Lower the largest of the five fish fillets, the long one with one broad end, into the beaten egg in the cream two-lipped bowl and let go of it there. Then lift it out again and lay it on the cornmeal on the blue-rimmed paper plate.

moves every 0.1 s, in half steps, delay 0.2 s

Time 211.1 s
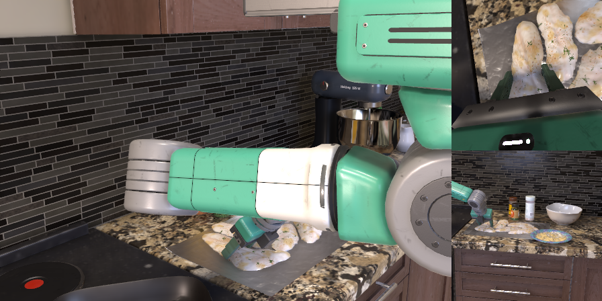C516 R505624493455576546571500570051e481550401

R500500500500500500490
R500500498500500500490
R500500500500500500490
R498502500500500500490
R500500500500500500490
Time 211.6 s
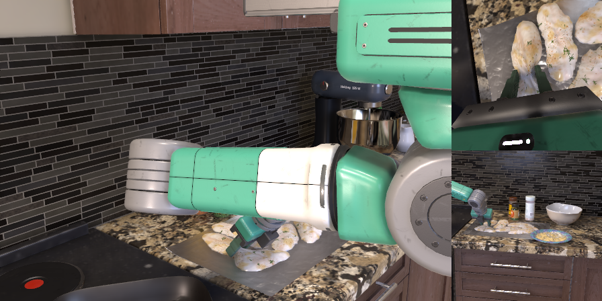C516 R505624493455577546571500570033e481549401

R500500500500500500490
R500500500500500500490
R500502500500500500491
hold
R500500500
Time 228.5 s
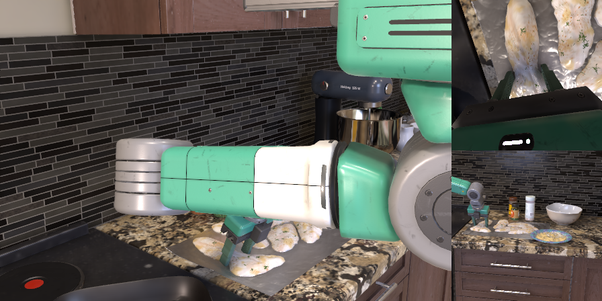C516 R504624485471591528570500572057e479547397

R500500500500500500490
R500500500500500500490
R500500500500500500495
hold
R500500500500500500490
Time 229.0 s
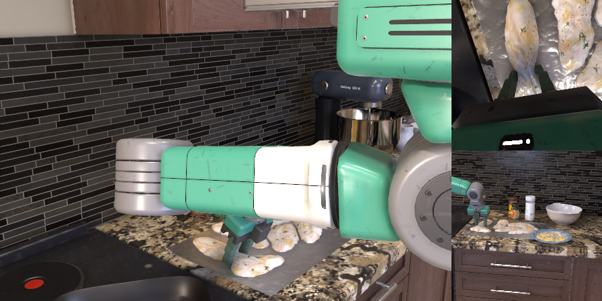C516 R504624485471591528570500572036e479547397

R500500500500500500490
R502500500500500500494
hold
hold
R500500500502500498490
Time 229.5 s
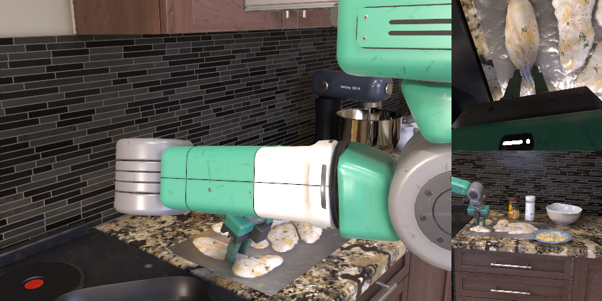C516 R504624485470591528570501572025e479547397

R500500500502500498490
R500500500500500500494
R500500502
hold
hold
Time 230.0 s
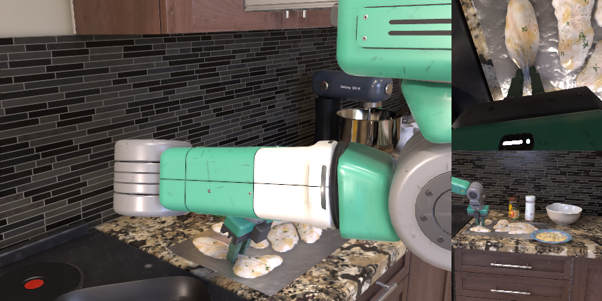C516 R504624485471591528570500572016e479548397

hold
hold
hold
R500488500
R500474500502500502500
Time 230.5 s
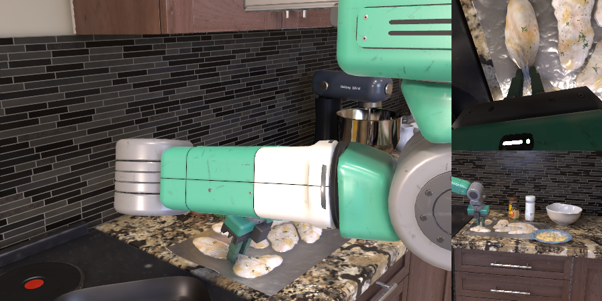C516 R504624485471591528570500572016e479547397

R498458502505500503500
R498450502505500505500
R500444500
R500442500503502504500
R498442500505502505500
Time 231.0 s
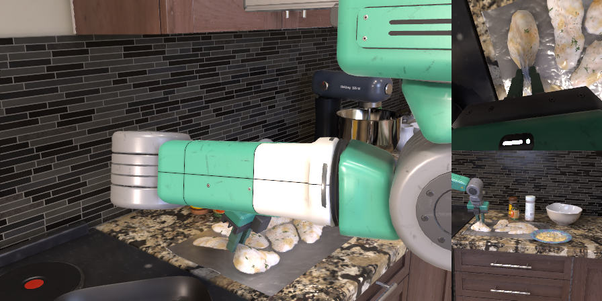C516 R504616485469590531570500572015e478542396

R498442502505502505500
R500446502505500505500e500464498
R500450502e500468498
R498462500503500504500e499474496
R498474500
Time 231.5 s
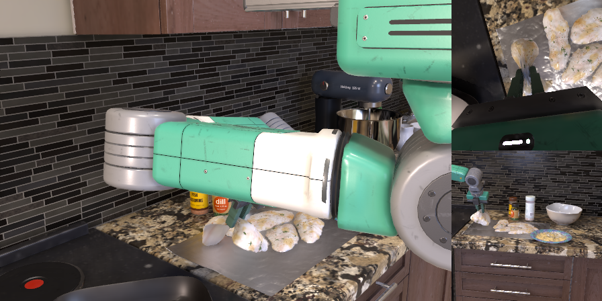C516 R504601486465587534570500571015e477534394

R500486500
hold
hold
hold
hold
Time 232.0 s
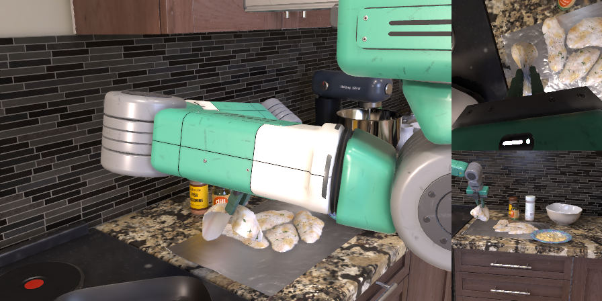C516 R504597486465587535570500571015e477532394

hold
hold
hold
hold
hold
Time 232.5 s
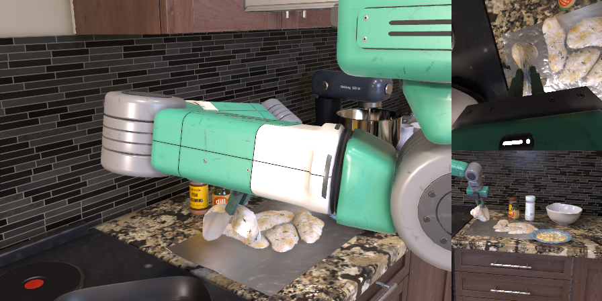C516 R504597486465587535570500571015e477532394

hold
hold
hold
hold
hold
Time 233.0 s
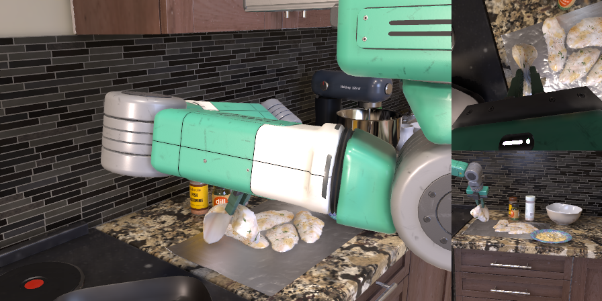C516 R504597486465587535570500571015e477532394

hold
R500488500502502502500
R498474502505502503500
R496458503505504505500
R497448505507504507500
R497438505508506509500
R495436505508506509500
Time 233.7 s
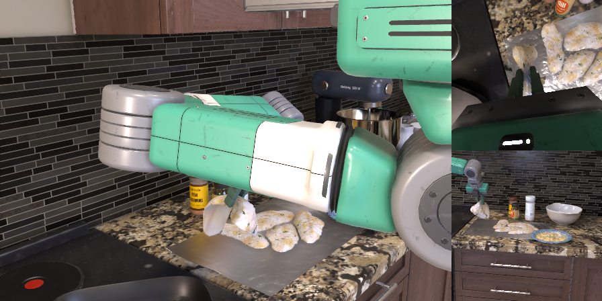C516 R504591486463585538572500569015e477530393

R495440505507504507500
R496448503507504505500e500470488
R498462502505504505500e500474490
R496472503505502503500
R498486500502500502500
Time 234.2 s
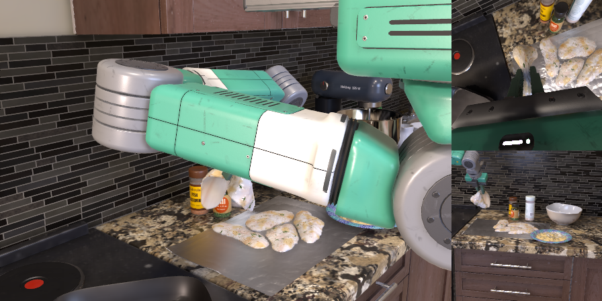C516 R503576487460579546575500566015e476521390

hold
hold
hold
hold
hold
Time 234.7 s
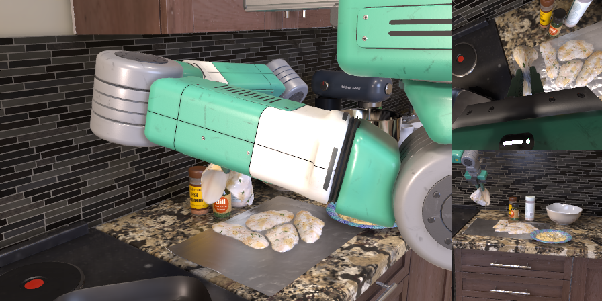C516 R502574487459579546575500566015e476520389

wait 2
B500498500
B500492500
B500483500
B500473500
B499465500
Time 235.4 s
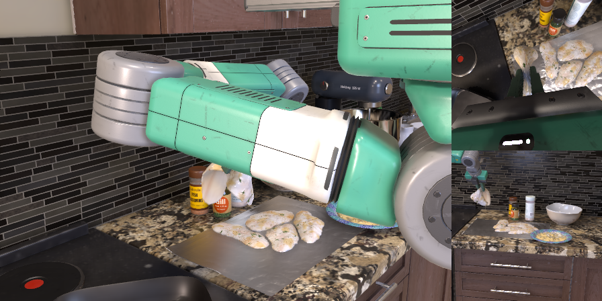C516 R503574488459579546575500566015e477520390

B499457500
B500450499
R501498504 B500444499
B499438500
B499433500
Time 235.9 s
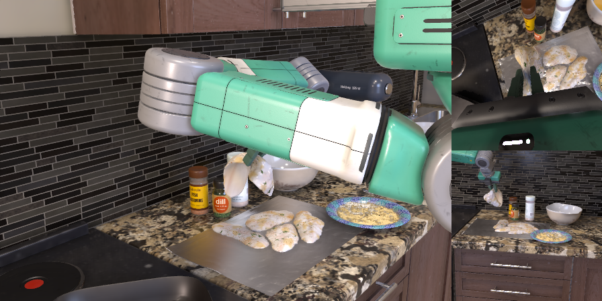C516 R518574505460579547575500566015e494520409

B500430500
B500429499
B499429499
B499429500
B499429500
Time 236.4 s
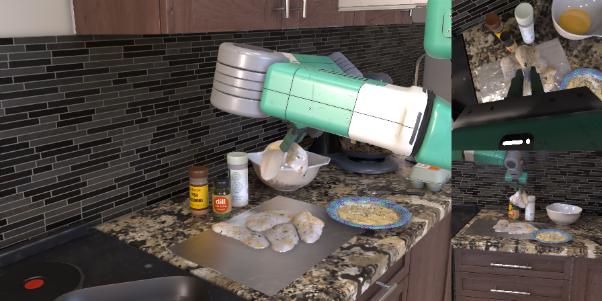C516 R539574530460579547575500566015e513520432

B499432500
B500436499
B500442499
B499449500
B500455500
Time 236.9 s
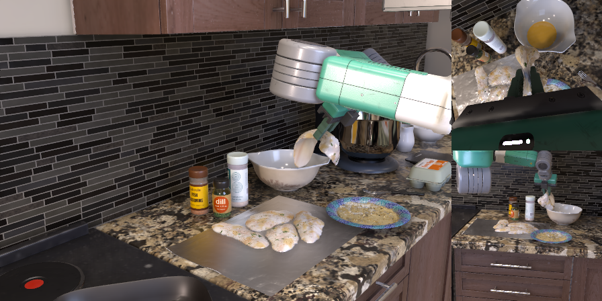C516 R563574557460579547575500566015e537520459

B500463500
B500470500
B500479500
B500489500
hold
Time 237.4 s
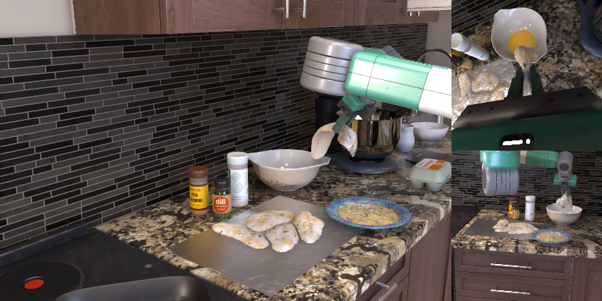C516 R579574575460579547575500566015e553520478

hold
hold
hold
hold
R489498508502502502500
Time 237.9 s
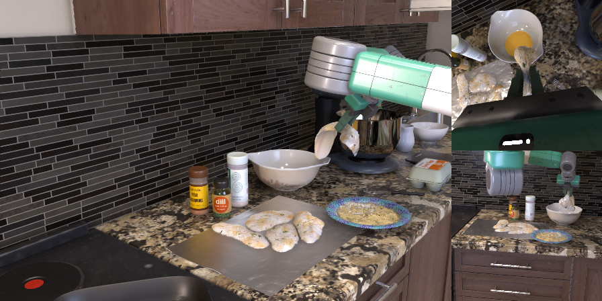C516 R580574576460579547575500566015e554520478

R475498519
R459498530503504504500
R451498540505506503500
R438500551505506503500
R430500560505508503500
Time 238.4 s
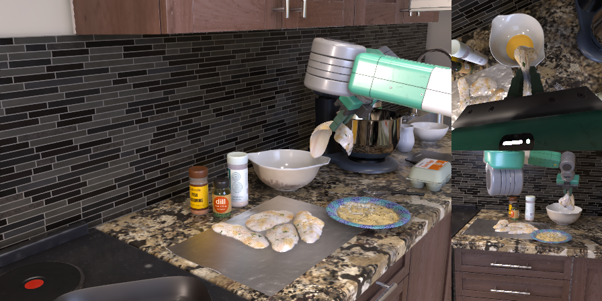C516 R575574579460578548576500565015e553521478

R422500570503508504500e505514517
R415500575503508504500e512510528
R413498578504508501500
R415500577504508501500
R423516568498508498500
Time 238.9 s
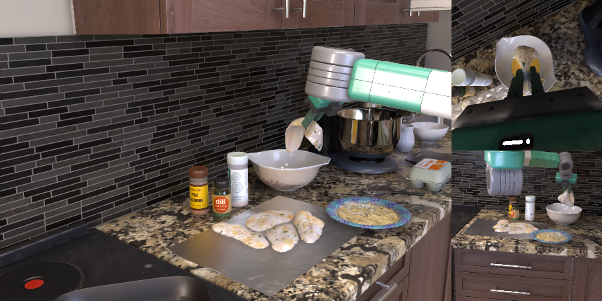C516 R555574597461576552581500559015e555526484

R438534557493508495500
R464554533486504492500
R486568513482502489500
R504572497479500486500
R508568488479500484500
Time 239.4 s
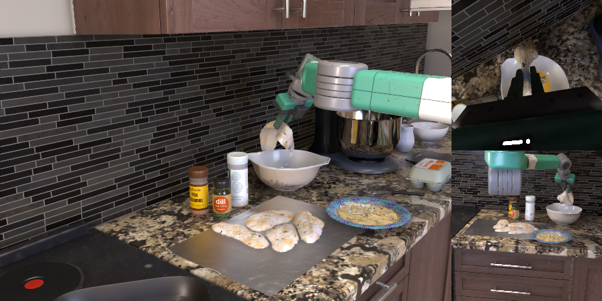C516 R539582611467581549584500555015e562535496

R515564481477500486500e519518527
R516560477477500486500
R516554477481500487500
R514550477484500489500
R512544479486500492500
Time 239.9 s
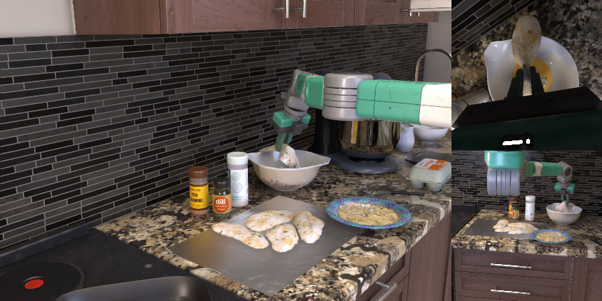C516 R542599607479592533584500555015e566541502

R513542483489500494500
R510538486493500495500
R506534489495500495500
R505532493495500497500
R504530497
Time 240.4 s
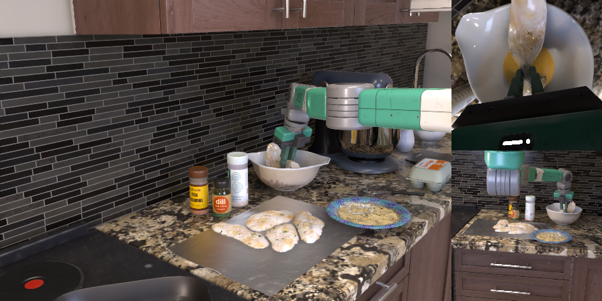C516 R545610602484596524584500554015e568546503

R504528499498500498500
R500528498
R500526500
R498522502500500500517
Re505498505
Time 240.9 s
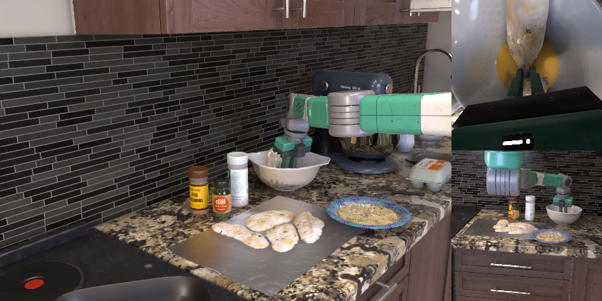C516 R545618602486597522584500554015e570550504

R502506500
hold
R502502500500500500523
R500498500
hold
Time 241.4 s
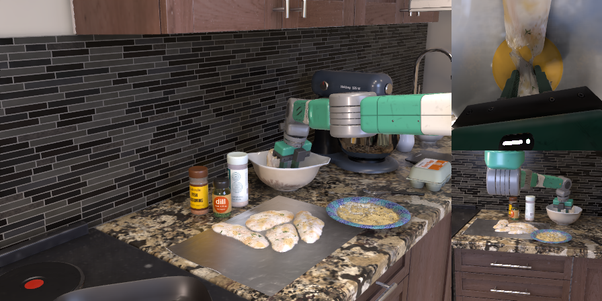C516 R545620602486597522584500554043e570550505

hold
R500498500500500500522
R500496500
R500492500500500500505
R500482500
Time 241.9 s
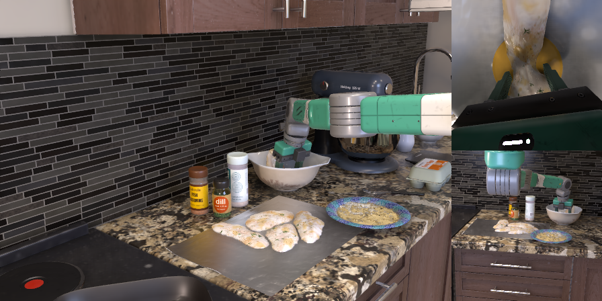C516 R545619602486597522584500554078e570549505

R500468500500500502500
R498454502505500503500
R497448505509502506500
R495450505514504510500
R495456507518504511503
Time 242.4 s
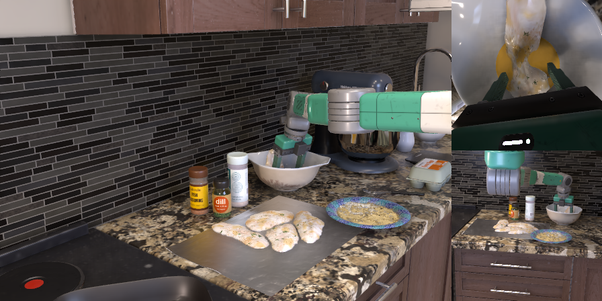C516 R545613602485596523584500554082e568547504

R497470507516504509500
R499480504511502506500
R498490502
R500496500
hold
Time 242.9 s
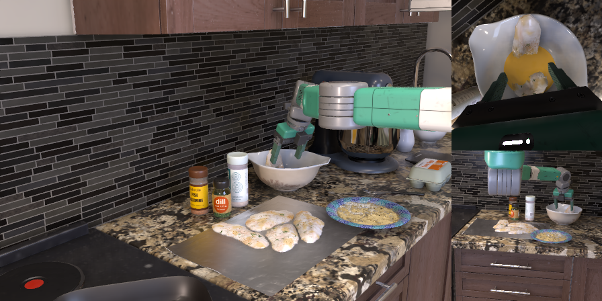C516 R544603604478591536586500552085e562542496

R500500500
hold
hold
hold
R498510500494502501500
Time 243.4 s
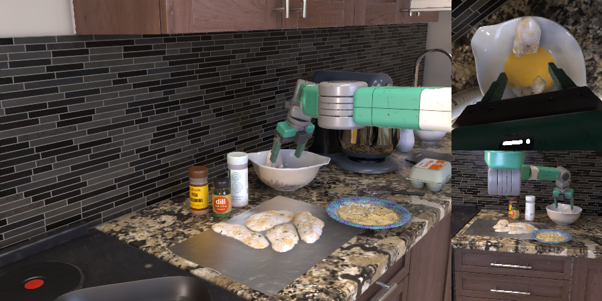C516 R544603604478591536586500552085e562542496

R496522499486504503504
R493534497478506502500
R491542496474508503500
R493546495478506502500
R497546496484504503500e535514536
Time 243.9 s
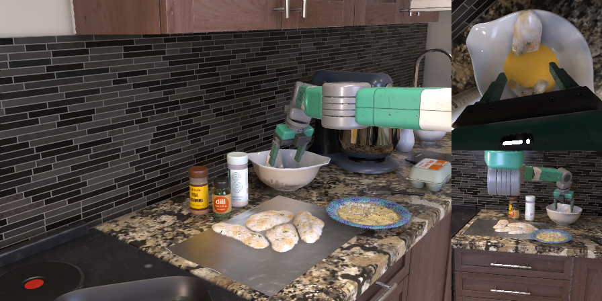C516 R543607603478593529587505549089e566544501

R497540496490502502500
R498530500
R500526500
R500524500
R500516500
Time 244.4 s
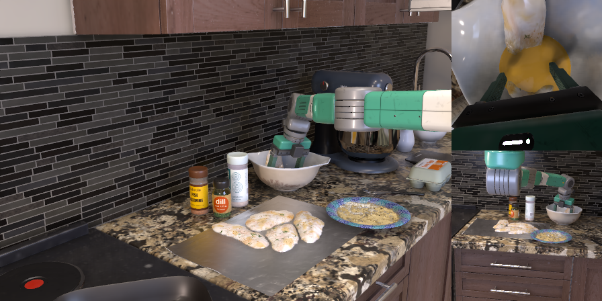C516 R542618603478596517588512545089e574548509

hold
hold
R500506500502500500489
R500510500502500500475
R500512500502500498500
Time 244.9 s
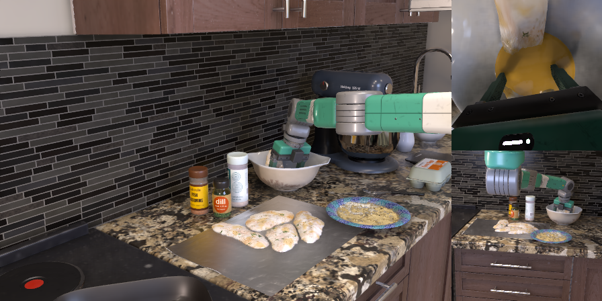C516 R542621603478596518588512545088e574550509

R502510502501500496490
R502508500503500493490
R500508500504500491490
R500506498504500491490
R500506498504500491490
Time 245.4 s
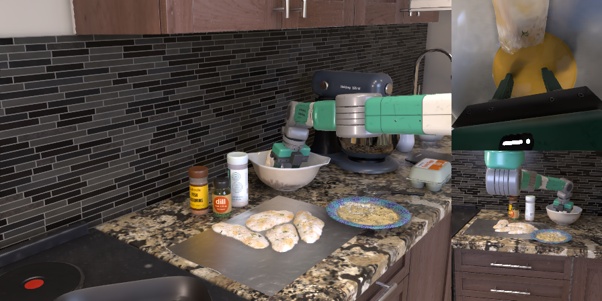C516 R542623603480596519589509545054e574551509

R502506500504500491490
R502508500504500491490
R502506500503500493490
R502506498501500496490
R504506499500500498494
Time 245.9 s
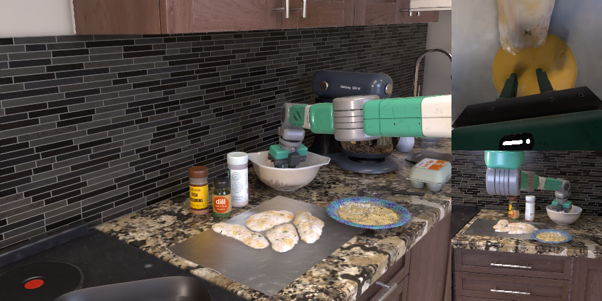C516 R542623603487597523589502546036e573552507

R504506499500500500490
R504506499500500500490
R504506499500500498490
hold
R504506499
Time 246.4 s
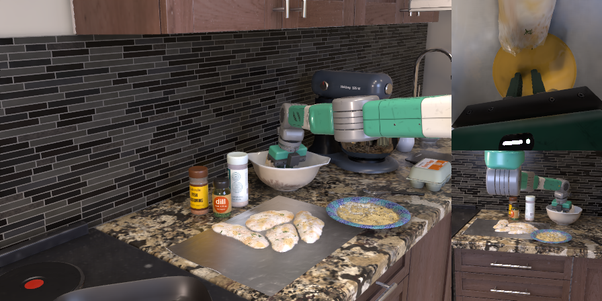C516 R542623603487597523589501546015e573552507

hold
hold
R502500500502500500508
R502496500502500500504
R502490500
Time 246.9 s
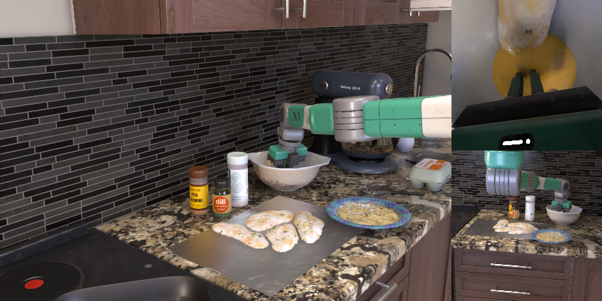C516 R542623603488597523589500546015e573552507

R502486500
R500480500
R500478500
R500474500
R500474498498500500490
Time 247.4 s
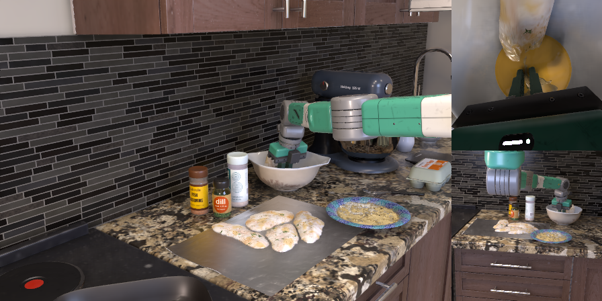C516 R542620603488596524589500546011e571551506

R498476500498500500495
R500480502500502500507
R500488500
R500494498500500500497
hold
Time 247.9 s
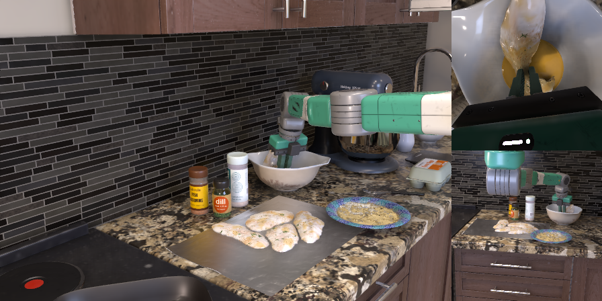C516 R542615603488597523589500545011e571548506

R500500502
hold
hold
hold
R500500500500500500504
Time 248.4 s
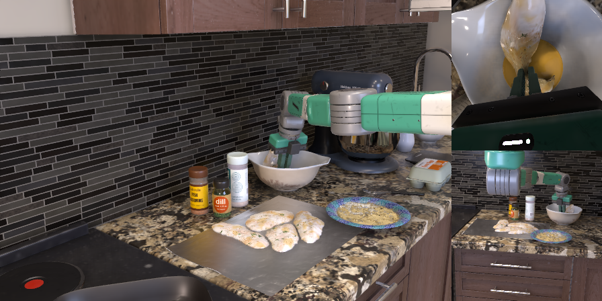C516 R542614603488597523589500545008e570548506

hold
hold
R500500500500500500496
hold
hold
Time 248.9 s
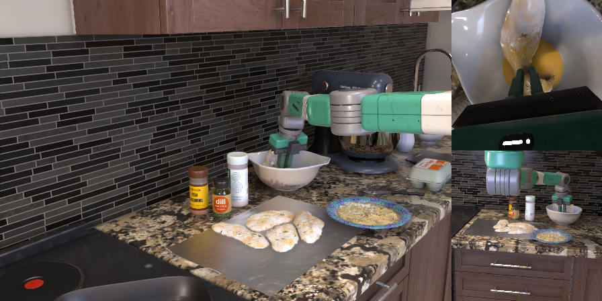C516 R542614603488597523589500545013e570548506

R498498500
hold
hold
hold
hold
